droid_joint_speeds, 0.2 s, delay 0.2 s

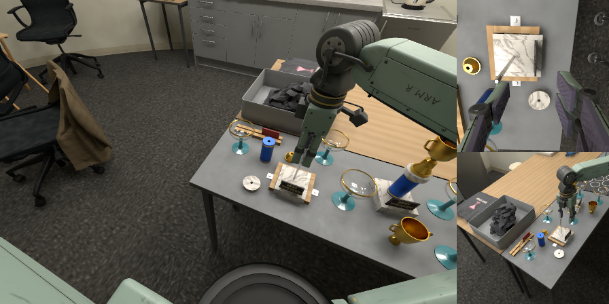R joints 63 111 -73 117 -63 95 147, 620 8 967, 0 0 -100, -100 -2 0, 52. Torso joints 610. Base. Camera 227 34 1338, 61 29 -74, 43 -90 0

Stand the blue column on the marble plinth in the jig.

[-0.67, -0.09, -0.32, -0.53, -0.24, -0.03, -0.64, 0.57, 0.000, 0.000, 0.000, 0.00]
